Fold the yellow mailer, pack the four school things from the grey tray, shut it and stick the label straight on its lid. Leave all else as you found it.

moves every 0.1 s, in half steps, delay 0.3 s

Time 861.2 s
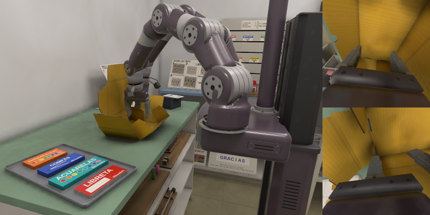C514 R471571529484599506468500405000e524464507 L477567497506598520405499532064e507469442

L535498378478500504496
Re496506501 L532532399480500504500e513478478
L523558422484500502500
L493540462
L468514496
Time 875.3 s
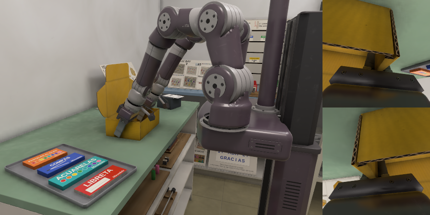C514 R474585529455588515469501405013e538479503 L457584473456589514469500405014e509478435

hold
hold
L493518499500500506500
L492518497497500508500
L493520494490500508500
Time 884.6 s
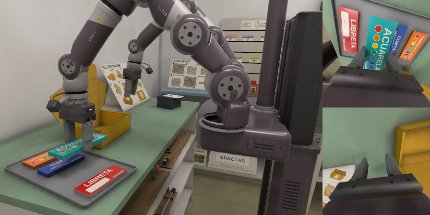C514 R462554524485599505469500405050e525457503 L440564408500600499411500545057e490459404

L479498614503488501500
L487498617503490501500
L501496616503492503500
L516496614504496505500
L525496615505500507500
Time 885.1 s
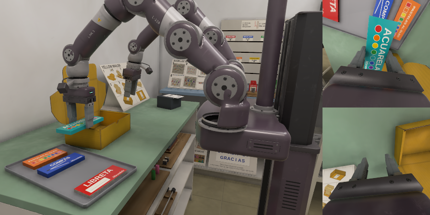C514 R462554524485599505469500405050e525457503 L433562439501600499406501534057e486467420

L527502610507500506500
L522534592503500501500
L514568568500500496500
L506596536499500496500
L501604513499500496500
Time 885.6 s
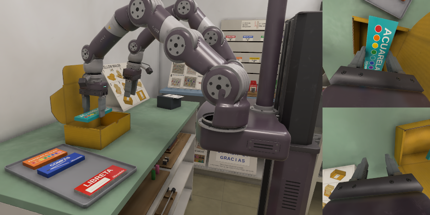C514 R462554524485599505469500405050e525457503 L437562469497600502405496531057e488474435

L500580500
L501546497
L503518497
hold
hold
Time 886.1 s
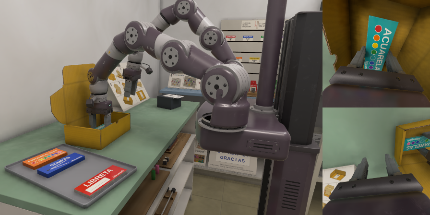C514 R462554524485599505469500405050e525457503 L438585476501600500405501531057e483489442

hold
L501502497500500500511
hold
hold
hold
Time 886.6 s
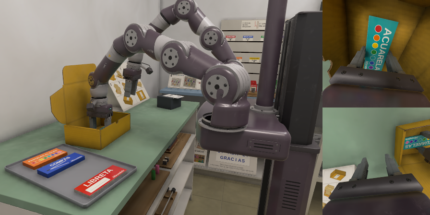C514 R462554524485599505469500405050e525457503 L438586476500600500405500531062e483490442

L499472498
L500422500501500502500
L499392487504500505500
L496392463505500507500
L488418432
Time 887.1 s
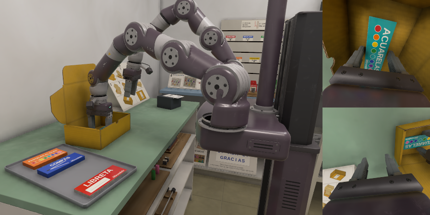C514 R462554524485599505469500405050e525457503 L438579476500600500405499531068e485485441

L480456402497500497500
L479484383495500493500
L485494377495502493500
L501494379497504497503
L523496381497506499500
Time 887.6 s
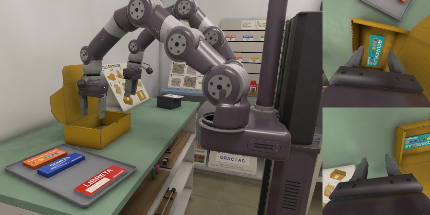C514 R462554524485599505469500405050e525457503 L434562456499600501405498531068e487470427

L544498385497510499500
L555496390498510501500
L560496392498512501500
L562498391497512499500
L563508393497512499500
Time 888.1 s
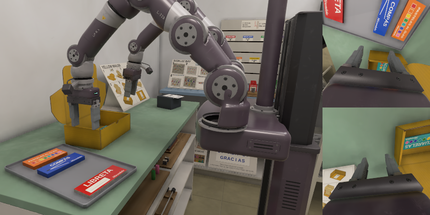C514 R462554524485599505469500405050e525457503 L440562428500600500407500537071e490462414

L561522396497510499500
L553540407497510499500e495498455
L542554427497508499500e474514463
Re496500501 L531554449497506499500e469520471
L521538468
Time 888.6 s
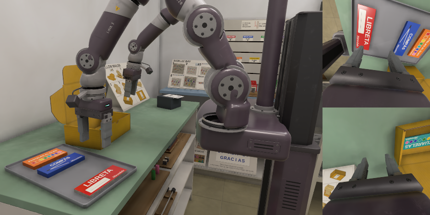C514 R462554524485599505469500405050e525457503 L457567397500600500412499547071e498453397

L513518484
L509506494
L504500499
hold
hold
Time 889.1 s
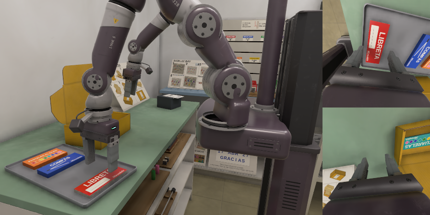C514 R462554524485599505469500405050e524457503 L461576390500600500413500550071e493457392

L501524497500500500496
L502548495500500500494
L503548497
L504538499
L502520499
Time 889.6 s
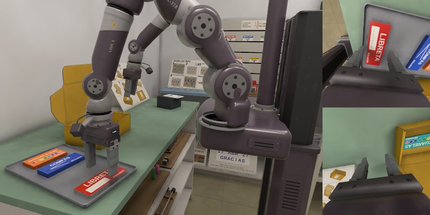C514 R462554524485599505469500405050e524457503 L461579389500600500413501549065e491458392

hold
hold
L503498501500500500479
hold
hold
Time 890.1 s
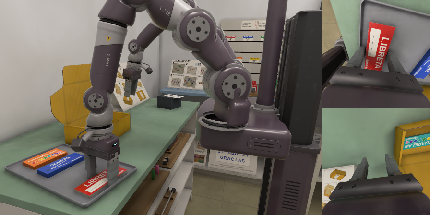C514 R462554524485599505469500405050e524457503 L461586389500600500413501549065e486464391

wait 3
L495446509
L487396522500498500500
L478390548500496500500
L464408572502494499500
L450442591502492499500
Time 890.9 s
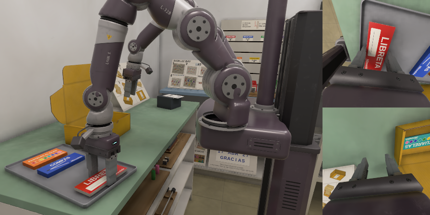C514 R462554524485599505469500405050e524457503 L460579390500600499413500549055e493457393

L443470605502490499500
L439486611502488499500
L438494613503488501500
L440498615503488501500
L443498616503488501500
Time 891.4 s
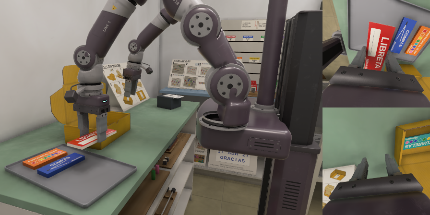C514 R462554524485599505469500405050e524457503 L448562412501600499409501542055e494456406

L459498618503490501500
L479498625503492501500
L503498626504496505500
L521500623505500507500
L527514616504500505500
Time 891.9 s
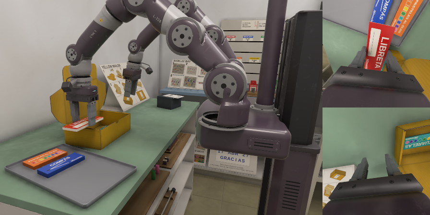C514 R462554524485599505469500405050e525456503 L433561444501600499405501532055e486468423

L525538604505500502500
L513578566502500499500
L502604527498500494500
L500584504
L502548499
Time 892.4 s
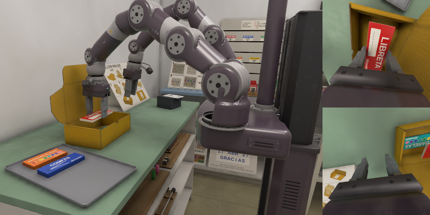C514 R462554524485599505469500405050e525456503 L438567474498600501405498532055e487479438

L504518499
hold
hold
hold
hold
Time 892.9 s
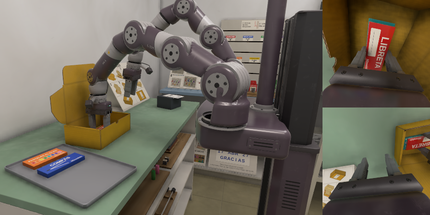C514 R462554524485599505469500405050e525456503 L438583476500600500405500531055e483487441

hold
L502500499500500500511
hold
hold
L501498497
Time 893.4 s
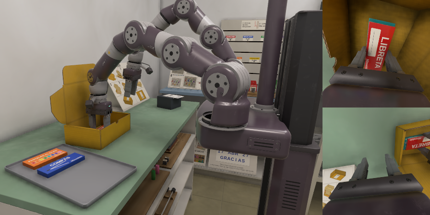C514 R462554524485599505469500405050e525456503 L438583476500600499405500531060e483488441

L501468497503500501500
L501420497503500503500
L498396479503500503500
L491408445501500504500
L485438413500500500504
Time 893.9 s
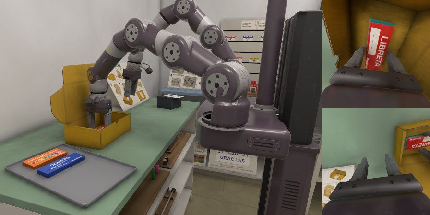C514 R462554524485599505469500405050e525456503 L437576475499600501405499531066e485482440

L479470390496500495500
L475490379496502495500
L474494377497504499500
L476496376497510503505
L472496377499516507500
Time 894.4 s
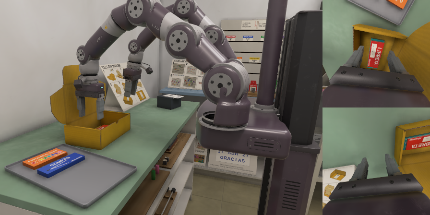C514 R462554524485599505469500405050e525457503 L433562452499600501405499532070e486469425

L460508391499518509500
L444528408499518507500
L432546437496514501500
L429556468497510499500
L442552489497506499497
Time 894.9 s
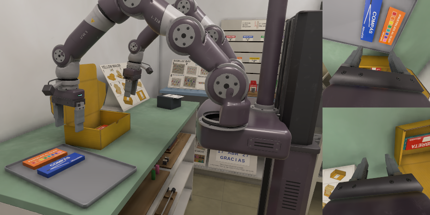C514 R462554524485599505469500405050e525456503 L424563425495600501410495543075e484466412

L464534497498502501497
L482518499
hold
L500500500
hold
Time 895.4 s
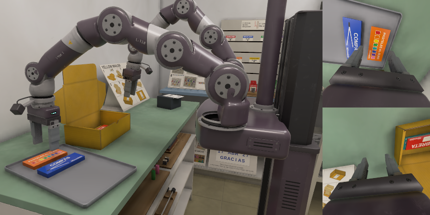C514 R462554524485599505469500405050e525456503 L409575418496600500413497549072e471485408

hold
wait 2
L502522499501500497500
L502548499500500496497
L502550499499500496500
L502538499499500496500
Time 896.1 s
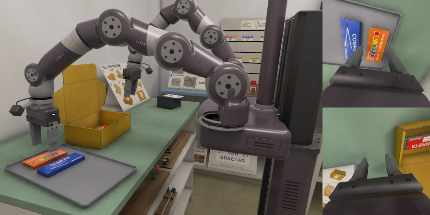C514 R462554524485599505469500405050e525456503 L408576418496600500413496549072e470486408

L503520501
hold
hold
L502498499501500502477
hold
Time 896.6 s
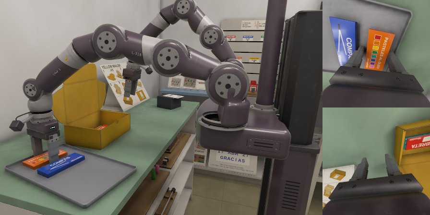C514 R462554524485599505469500405050e525456503 L408586418500600500413500549069e468494409

hold
hold
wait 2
L511450500501500502500
L522406502500500504500
L548398502500496506500
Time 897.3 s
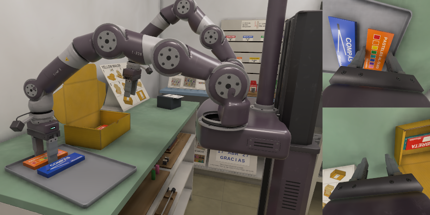C514 R462554524485599505469500405050e525456503 L408586418499600500413499549057e468493409

L572412508501494504500
L578434533500490500500
L570452562499484498500
L553476589500482494500
L538492605500482489500
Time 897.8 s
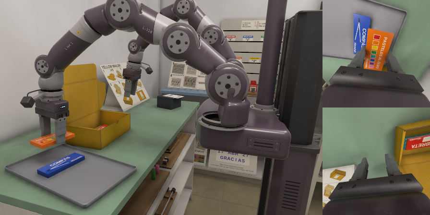C514 R462554524485599505469500405050e525456503 L420565420494600501411494546057e482468410

L531500610501486491500
L530500613502492495500
L529496615504496500500
L528498614504498505500
L526512608504500505500
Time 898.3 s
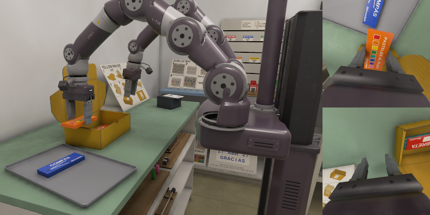C514 R462554524485599505469500405050e524457503 L431561443499600499406500533057e486468421

L523534594
L511568560501500497500
L502592525498500494500
L500576506
L502546499
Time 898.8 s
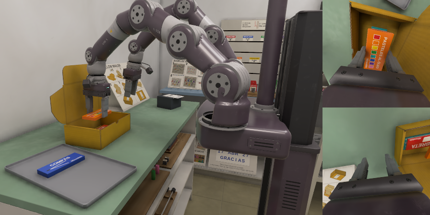C514 R462554524485599505469500405050e525456503 L438567474498600500405498531057e487478438

L504518499
hold
hold
hold
hold
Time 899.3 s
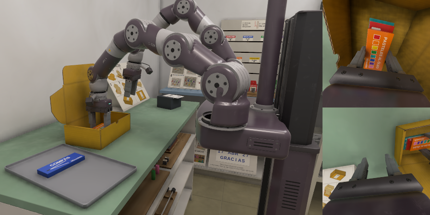C514 R462554524485599505469500405050e525456503 L438581476500600499405500531057e484486441

L501500497502500499511
hold
hold
hold
L502490499
L501448497501500502500
